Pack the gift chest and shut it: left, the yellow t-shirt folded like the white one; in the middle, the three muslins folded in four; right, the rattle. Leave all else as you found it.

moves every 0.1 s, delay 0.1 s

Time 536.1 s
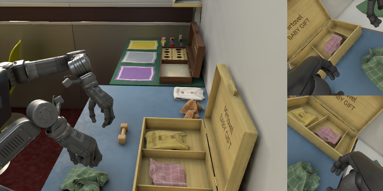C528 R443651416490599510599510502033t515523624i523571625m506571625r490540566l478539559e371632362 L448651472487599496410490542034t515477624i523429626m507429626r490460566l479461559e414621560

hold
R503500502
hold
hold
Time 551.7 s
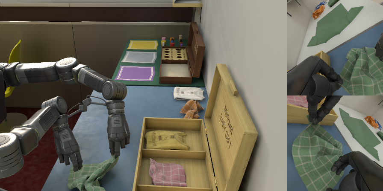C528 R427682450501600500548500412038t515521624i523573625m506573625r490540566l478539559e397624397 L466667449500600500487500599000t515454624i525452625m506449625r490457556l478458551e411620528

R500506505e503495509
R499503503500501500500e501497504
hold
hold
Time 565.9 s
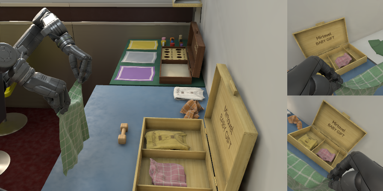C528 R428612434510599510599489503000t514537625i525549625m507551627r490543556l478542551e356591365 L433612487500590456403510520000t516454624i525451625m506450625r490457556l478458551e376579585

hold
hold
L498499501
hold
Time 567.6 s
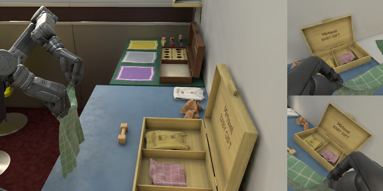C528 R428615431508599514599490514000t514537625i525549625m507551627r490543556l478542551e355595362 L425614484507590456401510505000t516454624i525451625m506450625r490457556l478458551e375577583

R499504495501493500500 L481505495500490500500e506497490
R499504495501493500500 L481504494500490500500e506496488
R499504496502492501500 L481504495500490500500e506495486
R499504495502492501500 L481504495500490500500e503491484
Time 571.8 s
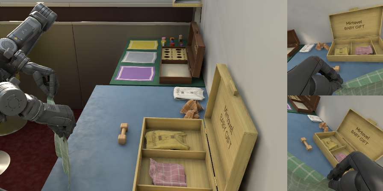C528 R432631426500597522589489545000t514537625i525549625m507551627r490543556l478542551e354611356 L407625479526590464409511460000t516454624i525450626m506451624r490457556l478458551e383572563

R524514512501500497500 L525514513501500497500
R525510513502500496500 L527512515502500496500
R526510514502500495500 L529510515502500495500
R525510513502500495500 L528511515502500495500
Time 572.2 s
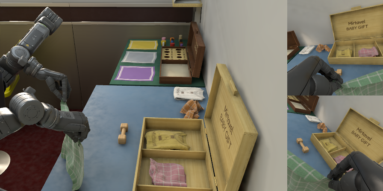C528 R441637430504597524588485545000t514537625i525549625m507551627r490543556l478542551e359611358 L417631484530589466409515461000t516454624i525450626m506451624r490457556l478458551e386576567

R524512512502500495500 L526513514502500495500e505511509
R523515512503500494500 L525517513502500494500e506511507
R522517511503500494500 L524518513502499494500e508513505
R522519511502500495500 L523520513502499494500e509515505
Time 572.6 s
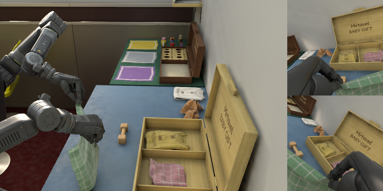C528 R454644436512595528587476544000t514537626i525549625m507551627r490543556l478542551e368614363 L430638490537588469411524462000t516454624i525450626m506451624r490457556l478458551e390583572

R522519511502500495500 L523520512502500495500e509515505
R521520511502500496500 L523521512501500496500e509517505
R520520510502500496500 L522521512501500496500e508516505
R520522510501501497500 L521523512501500497500
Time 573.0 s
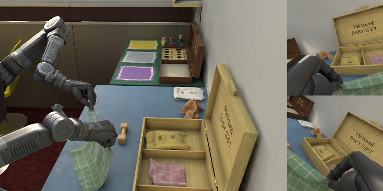C528 R462651440517594531585471544000t514537626i525549625m507551627r490543556l478542551e373617366 L440646494542586471412530462000t516454624i525450626m506451624r490457556l478458551e393588573

R520521510501501497500 L521523511501500497500
R518519509 L518521509
R514517507501500498500 L515518508
R510512505 L510512506500500499500
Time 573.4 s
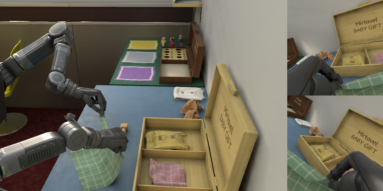C528 R471661444520593532584467543000t514537626i525549625m507551627r490543556l478542551e379622371 L449656499545585472413533463000t516454624i525450626m506451624r490457556l478458551e396595575

R506508503 L506508504e502503499
R502503502 L502503502e501500498
hold
hold
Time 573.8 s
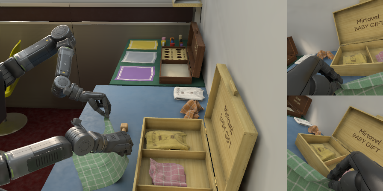C528 R474665446521592533584466542000t514537626i525549625m507551627r490543556l478542551e381624373 L452660500545585472414534463000t516454624i525450626m506451624r490457556l478458551e397598576

R499499500
hold
hold
R497498499 L496499499
R494498498 L492499498
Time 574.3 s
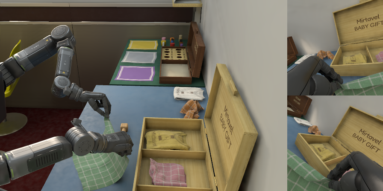C528 R474665446521592533584466542000t514537626i525549625m507551627r490543556l478542551e381624373 L452660500545585472414534462000t516454624i525450626m506451624r490457556l478458551e397598576

R490499496 L487499495501500499500
R487500494 L483499493
R485501492e491497491 L479500491
R483502492 L477501490
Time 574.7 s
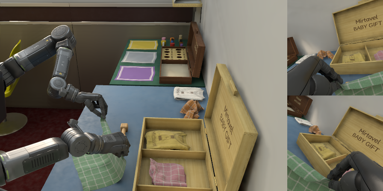C528 R471665444521592533584466542000t514537626i525549625m507551627r490543556l478542551e379624370 L448660498546584473414535463000t516454624i525450626m506451624r490457556l478458551e398597574

R482504492 L476503490e506498486
R483506493 L477506491e506497484
R483509493 L478510491
R484512493 L479514492
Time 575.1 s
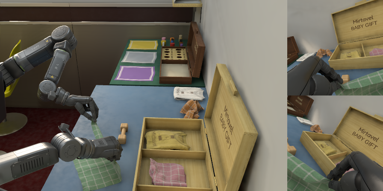C528 R464668441521592533584466542000t514537626i525549625m507551627r490543556l478542551e372624364 L437663494546584473414535463000t516454624i525450626m506451624r490457556l478458551e401597566

R486512494 L482514492e512516486
R488511496 L485513494e512521490
R491508498 L489510496e509519494
R494506499 L492507498e505510494
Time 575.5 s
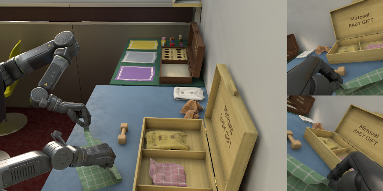C528 R459673438521592533584466542000t514537626i525549625m507551627r490543556l478542551e369626362 L431668490546584473414535463000t516454624i525450626m506451624r490457556l478458551e405602562

R496501500 L496503500
hold
L499500501
hold
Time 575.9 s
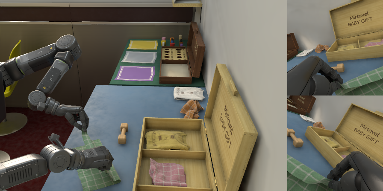C528 R457675438521592533584466542000t514537626i525548625m507551627r490543556l478542551e368626361 L429670490546585473414535463000t516454624i525450626m506451624r490457556l478458551e406605560

hold
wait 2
R499498501
hold
hold
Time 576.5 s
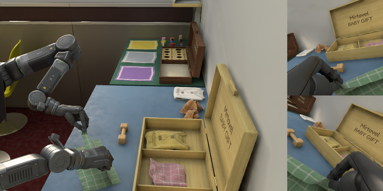C528 R457674438521592533584466542000t514537626i525548625m507551627r490543556l478542551e368626361 L429670490546585473414535463000t516454624i525450626m506451624r490457556l478458551e406605560

R498500500 L497501500
R496502500500500499500 L495504499501500500500
R494506499 L492508498502499500500
R492509498500500499500 L491511497502499500500
R491511496500500498500 L489514495503499500500
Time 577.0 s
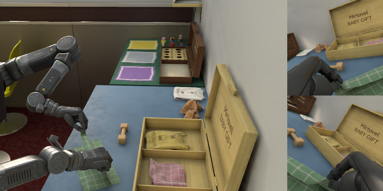C528 R456676437522592533584465542000t514537626i525548625m507551627r490543556l478542551e367627360 L428672489546585474414535463000t516454624i525450626m506451624r490457556l478458551e407607558

R490513496501500498500 L488517495504499500500e507511476
R491514496501500498500 L488518495505498500500
R491514497 L489519495505498500500e507522478
R492511498500500499500 L491517496505498500500e506528485
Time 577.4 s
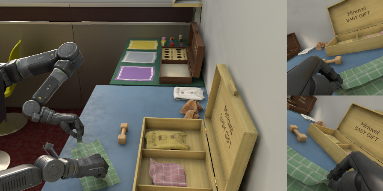C528 R453682435524591534583463542000t514537626i525548625m507551627r490543556l478542551e364631358 L423680487546586480415537463000t516454624i525450626m506451624r490457556l478458551e410612548

R493511499500500499500 L492515498504498500500
R495508499 L494511499503498500500
R497505499501499499500 L496508500503499501500
hold
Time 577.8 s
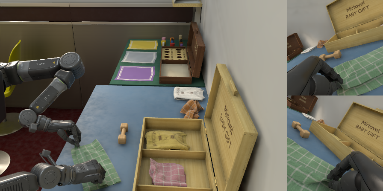C528 R450687434525591534582462542000t514537626i525548625m507551627r490543556l478542551e361634357 L420686485547587486416539463000t516454624i525450626m506451624r490457556l478458551e412621542

R499500501
hold
hold
L499499501
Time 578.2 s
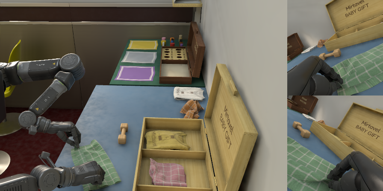C528 R450687434525590535582461542000t514537626i525549625m507551627r490543556l478542551e361634357 L420687485546588488415539463000t516454624i525450626m506451624r490457556l478458551e412621541

R499498500i494485493 Lt503471484
R496498498499501500500t504526489i496494497m499491493r500499502l500499501 L496499499t502483491i497508496m499504496r500501502l500500501
R493498497t502502497i500510500m500509498r500499504l500499503 L493499498t500508500i499492500m500488501r500501503l501501503
R492499497t501483499i501518500m500524501r500496507l501497506 L492499498t499523501i500479500m500478501r500502508l501502507
R493499498t501479500i500520500m499520500r500498507l501498507 L494499499t498528502i499478500m501480501r500501505
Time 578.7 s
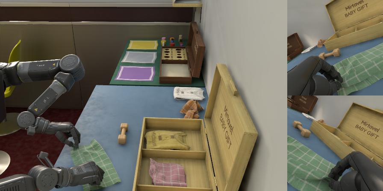C528 R448687433526590534582461541009t515536624i524558625m507561626r490541560l478540554e359635356 L418687484546588488415539463007t516462624i525441626m506440625r490459560l479460555e412622540

R494498500i500517500m499514500r500499505 L495499499i498483499m500485500
R495499500i500508500m499504499r500500502 L495499499i498493500m500494501r500500502l500500502
R496500499t499494500r500500502 L496500499t499508500i499499500m500498500
R497500499r500500501 L497500499t499508500r500500502
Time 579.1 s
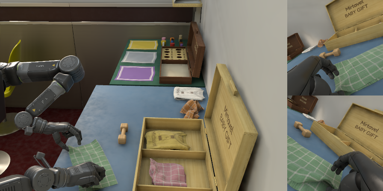C528 R446687432526590534582461541037t516522624i524574626m506574625r490540565l479539559e358634355 L417687484546588488416539463036t516476624i524425625m506426626r490459564l479461559e412623539

Rt499494500 Lt499508500r500500502
R498499501 L498499500t499508500
R497498501 L498498500t499508501
R497497501t499495501 L498497500
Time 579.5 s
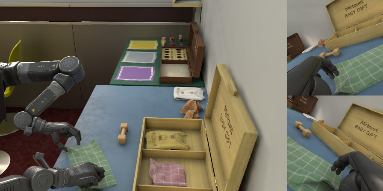C528 R446687432525590534582461541040t515520624i524574626m506574625r490540566l479539559e357634355 L416687483546588488415539463039t516480623i524426625m506426625r490459566l478460559e412623538

R498496501 L498496500
R499495501 L498496500
R499496501t499500501 Lt499501500
Rt500503500 Lt500497500
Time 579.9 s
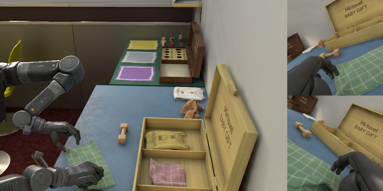C528 R445685432525590534582461541044t515515625i524574626m506574625r490540566l479539559e356634354 L416686483546588488415539463045t515486625i524426625m506426625r490459566l478460559e412623538

Rt500504500 Lt500495500
hold
hold
hold
hold
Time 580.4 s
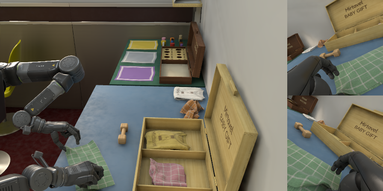C528 R445685432525590534582461541040t515519625i524574626m506574625r490540566l479539559e356634354 L416686483546588488415539463040t515481625i524426625m506426625r490459566l478460559e412623538

hold
L500499502
hold
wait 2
R497498500500500501500 L497498499e500495495
